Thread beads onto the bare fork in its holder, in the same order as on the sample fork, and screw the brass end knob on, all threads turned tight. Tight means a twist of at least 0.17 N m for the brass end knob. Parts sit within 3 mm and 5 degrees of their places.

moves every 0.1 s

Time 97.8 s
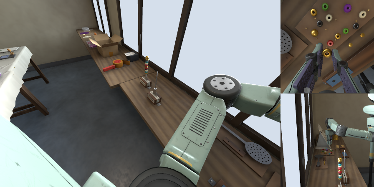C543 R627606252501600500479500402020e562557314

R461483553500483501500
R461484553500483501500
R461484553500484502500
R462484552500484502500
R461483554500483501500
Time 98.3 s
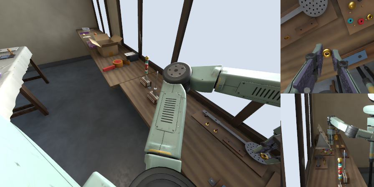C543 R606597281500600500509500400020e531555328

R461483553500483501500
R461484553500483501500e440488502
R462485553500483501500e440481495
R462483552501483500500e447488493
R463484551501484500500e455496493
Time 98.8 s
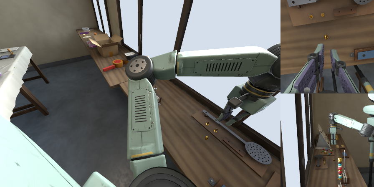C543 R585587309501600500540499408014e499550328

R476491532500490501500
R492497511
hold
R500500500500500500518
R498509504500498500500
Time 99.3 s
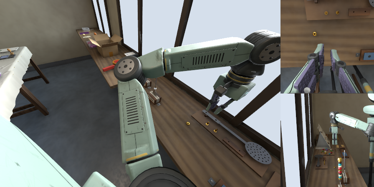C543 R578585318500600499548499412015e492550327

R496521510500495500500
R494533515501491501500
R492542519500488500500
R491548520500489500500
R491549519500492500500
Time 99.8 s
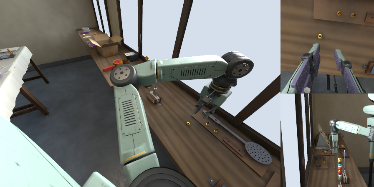C543 R575604326500600499562500421032e486559328

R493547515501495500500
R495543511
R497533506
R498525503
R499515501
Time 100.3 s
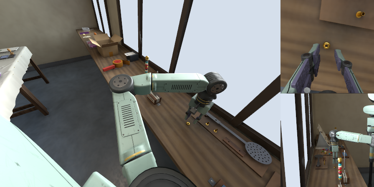C543 R572625331500600500565500424032e482569329

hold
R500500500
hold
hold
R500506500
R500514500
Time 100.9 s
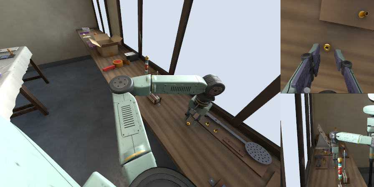C543 R572627331500600500565500424032e482571329

R500518501
R500517500
R500512500
R500508500
R500504500
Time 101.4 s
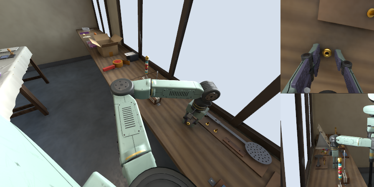C543 R572635331500600500565500424032e482574329

hold
hold
R500500500500500500483
hold
hold
hold
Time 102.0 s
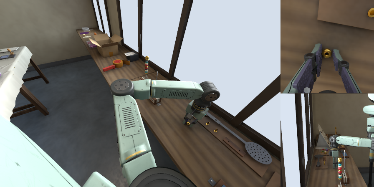C543 R572635331500600500565500424020e482574329

hold
hold
R500497500500500500494
R500488500
R500477501
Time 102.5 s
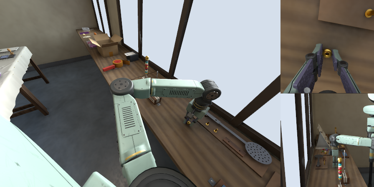C543 R572631331500600500565500424020e482573329

R498466502
R495458506499499500500
R490455512499497500500
R485455520500495500500
R479458526500492500500
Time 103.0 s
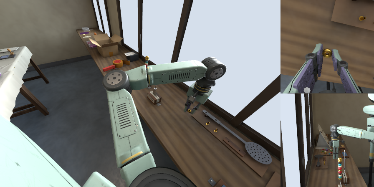C543 R567608338500600500569500428020e479563327

R476463529500490500500
R475466531500490501500
R475466532500490501500
R474465532500489500500
R475466532501489500500
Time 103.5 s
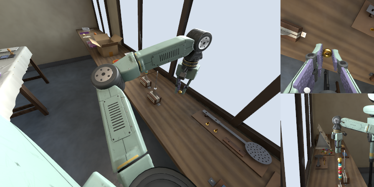C543 R553589355501600499582499443020e473555322

R474466532501490501500
R475466532501490501500
R474468533500490500500
R473470534500490500500
R472474536501489501500
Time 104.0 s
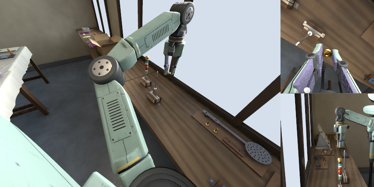C543 R538571373501600499592499460020e474546320

R472481536501490501500
R473489534501492501500
R476496530501495501500
R482500523
R488501516
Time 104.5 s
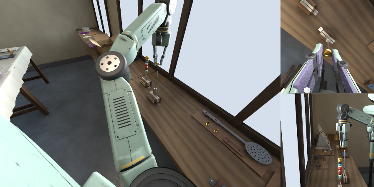C543 R525567389500600499595500470020e480544321

R494502508
R498501503
hold
hold
R502502490
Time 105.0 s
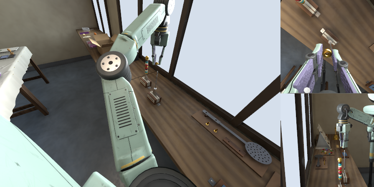C543 R525567390500600500595500470020e480544321

R503505480
R503508480
R502511486
R501513494
R500512498
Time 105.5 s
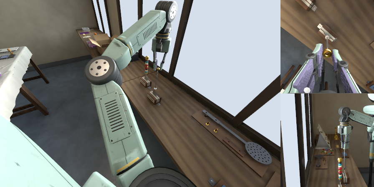C543 R526572382500600500595500470020e472546319

R500510500
R500510500
R500511500
R500513500
R500519500
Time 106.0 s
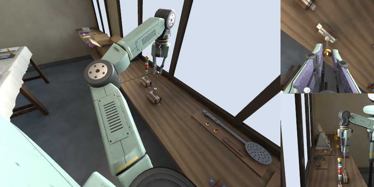C543 R526578382500600500595500470020e470549319

R500527500
R500534500
R500536500
R500531500
R500525500
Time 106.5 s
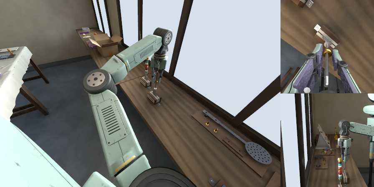C543 R526596382500600500595500470020e466558319

R500516500
R499509500500499500510
hold
R500501500
hold
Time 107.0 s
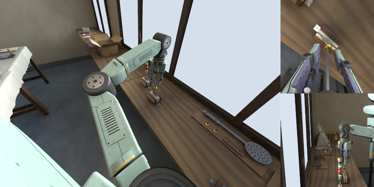C543 R526600382500600500596500470030e465561319

hold
hold
R500486500
R500472500
R500460500500501500500
R501452499
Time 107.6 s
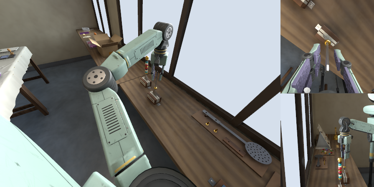C543 R525586382500600500595500470030e467555319

R506446493500502500500
R514448483500503500500
R526468468500503500500
R535493456500503500500e499490495
R539508451500503500500
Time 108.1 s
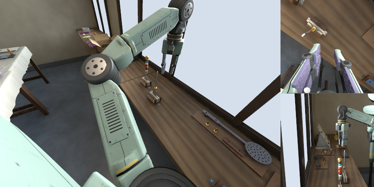C543 R536570369500600500594500465030e471544317

R539514451500502500500
R541518449499503500500
R540520449
R540521450499503499500
R539521451499503499500
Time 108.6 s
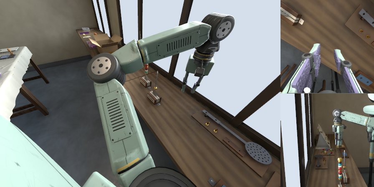C543 R560579340499600501592501460030e475544319

R540521450499503499500e522497507
R541521449499503500500
R539520450499503500500
R539520450499503499500
R540520449499502499500e542508513
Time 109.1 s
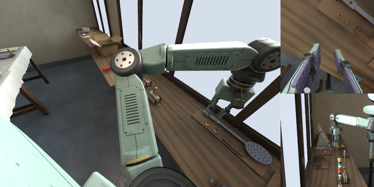C543 R582590313499600501589501455030e491542323

R539519451499502499500e547513513
R539520451499503499500
R539520451500503499500
R539519451500503499500e558515502
R539520451499503499500e560517498
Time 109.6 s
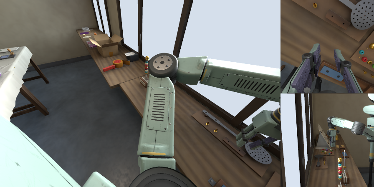C543 R603601286500600500587501451030e520547327

R539520452499503500500e558508490
R538519452
R537522452500502499500
R534525458
R526528468
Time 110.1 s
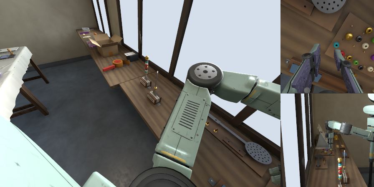C543 R623613261499600500585501448030e551551318

R517529479
R510526488
R504520495
R501512499
hold
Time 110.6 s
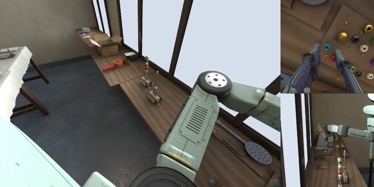C543 R627624257500600500585500448030e559556315

hold
hold
R500509501
R500517500
R500519500
R500515500
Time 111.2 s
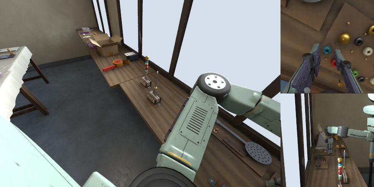C543 R627629257500600500585500448030e559559316

R500510500
R500506500500501500482
R500503500
hold
hold
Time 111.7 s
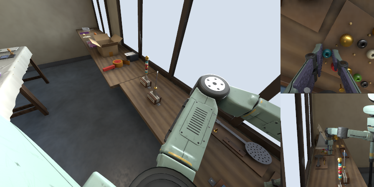C543 R627632257500600500585500447020e559561316

hold
hold
R500499500500500500492
R500490500
R500479501
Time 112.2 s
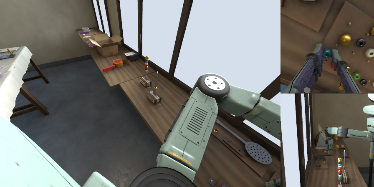C543 R627631257500600500585500447019e559560316

R498467503
R494460507500499500500
R484458520500497500500
R474461533500496500500
R467468543499493501500
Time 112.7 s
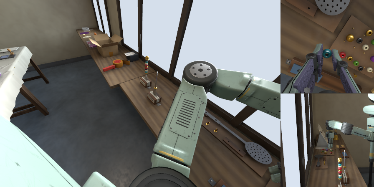C543 R618609267501600500587499451018e548550320

R462476548500491501500
R460480550500490501500
R461481549500490501500
R461480550500490501500
R461481550500490501500
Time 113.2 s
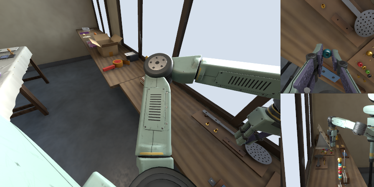C543 R597597294501600500595499468018e517547327

R460481550500490501500
R460481550500490501500
R461481549500490501500
R461481550501490501500
R462481549501490501500
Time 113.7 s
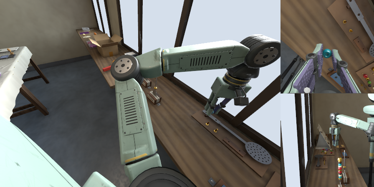C543 R576587321501600500599499486018e490548326

R461481550500490501500e467496489
R461481549500490501500e471496489
R461481549501490501500
R462481549501490500500
R462481550501490500500
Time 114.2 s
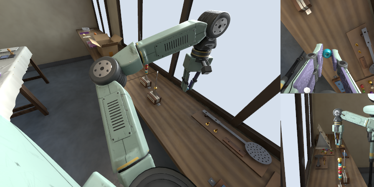C543 R554576348501600499600499505018e475548320

R461481551501490501500
R461483549501490501500
R462486549501490501500
R464490547501490500500
R468495542501492501500
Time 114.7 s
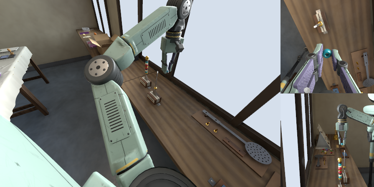C543 R534568373501600499597499523019e473546319

R473499534501494501500
R480501526
R486501519
R494501510
R499501503
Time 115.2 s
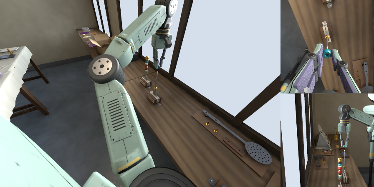C543 R526568383500600500596500527019e475545319

hold
hold
R500506498
R501512497
R501512498e494502498
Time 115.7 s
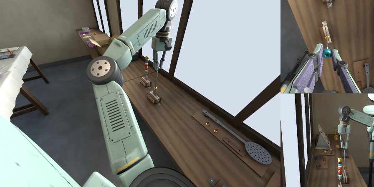C543 R526571383500600500596500527019e473547319

R500511499e495498497
R500509500e496498497
R500510500e496499497
R500511500e496501498
R500513500
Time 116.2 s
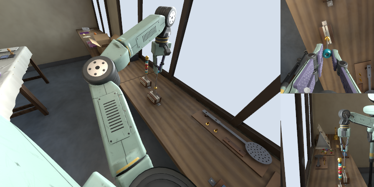C543 R526577382500600500596500527019e471546318

R500520500
R500527500
R499534500
R500536500
R500531500
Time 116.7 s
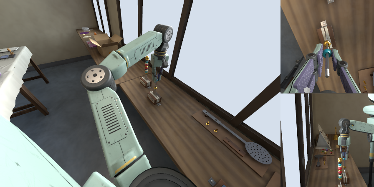C543 R526591382500600500596500527019e466554318

R500525500
R500515500
R500509500500500500510
R500504500
hold
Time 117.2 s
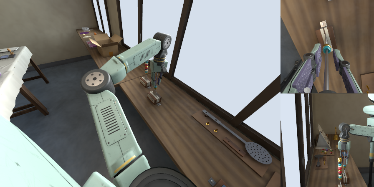C543 R526600382500600500596500527028e465558319

hold
hold
hold
R500487500
R500473500500499500500
R500461500500498500500
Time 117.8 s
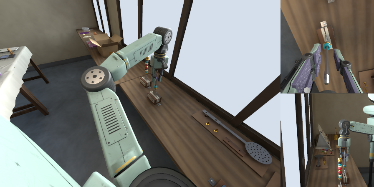C543 R526592382500600500596500528029e466555319

R501453499500497500500
R505448494500495500500
R512448486500493500500
R524467471500492500500
R535490459500492500500
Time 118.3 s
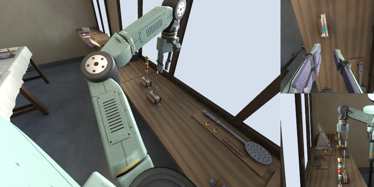C543 R534569373500600501592499539029e472542316

R541505453500492500500
R541512452499492500500
R541515452499492500500
R541516452499492500500e509493501
R542517452499493499500e513491502
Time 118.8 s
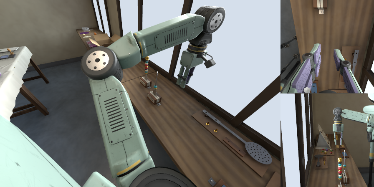C543 R556576348499600501585500552029e474539316

R542518452499493499500e518501509
R541518452499492499500e523509514
R540517453499492499500e527507513
R540517453499492500500e533510515
R540517453499492500500e536507513
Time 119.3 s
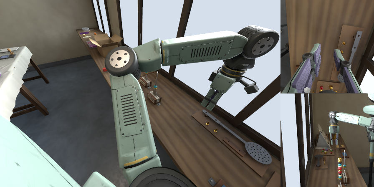C543 R579585322499600500577500564029e488540322

R541518453499493499500e541510513
R540517454500493499500e544509510
R540517454500492499500e546503505
R540516454500492499500e551509504
R541516453499493499500e554510501
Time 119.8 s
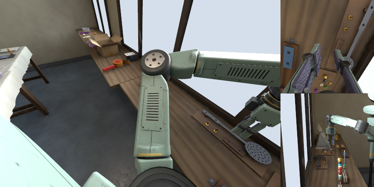C543 R601594296500600500567500575029e514544326

R540517453499493500500e553503494
R540516454500492499500e556510492
R540516454500492499500e557515489
R541517454500492499500e555509483
R540516454500493499500
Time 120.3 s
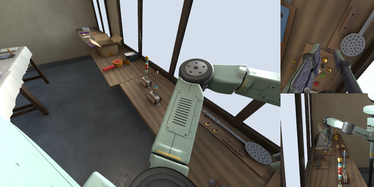C543 R623603271499600500555500584029e544549321

R541516453500493499500
R540517454499492499500
R538519457499494499500
R535522461500496499500
R528526469
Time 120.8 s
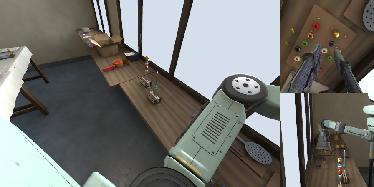C543 R643614247499600500545500589029e571553304

R518528480
R510525490
R505521496
R502511500
hold
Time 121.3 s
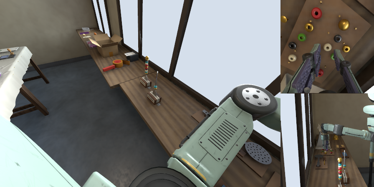C543 R647624243500600500545500589029e577558299

hold
hold
R500509500
R501517501
R501518501
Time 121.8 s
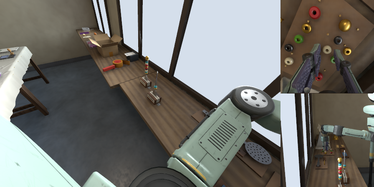C543 R648629244500600500545500589029e577560300

R500515500
R499511499
R500507500500501500484
hold
hold
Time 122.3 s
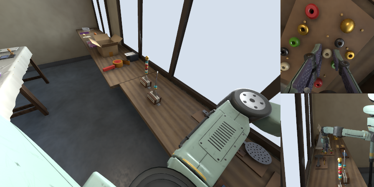C543 R648633243500600500546500589021e578563300

R500500500
hold
hold
R500498500
R500490500500500500490
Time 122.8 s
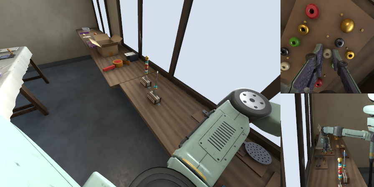C543 R647633243500600500546500589020e578563300

R500479500
R498468502
R494462507
R484459519
R473462531
